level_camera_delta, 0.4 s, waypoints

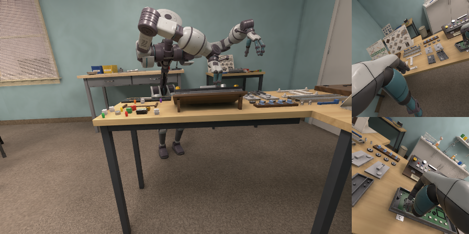R 256 149 1023, -1 100 -5, -13 -5 -99, 3, tips 22 41 153, 24 72 155, 9 56 78. L 599 -51 1319, 0 100 0, -30 0 95, 119, tips 22 14 152, 30 -130 154, 6 -130 154. Base. Camera 969, -2 31 95, 100 5 0

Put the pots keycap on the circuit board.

R500502500500500500498t502511497i501490497m500499501 L500500500500500500500 B500500500
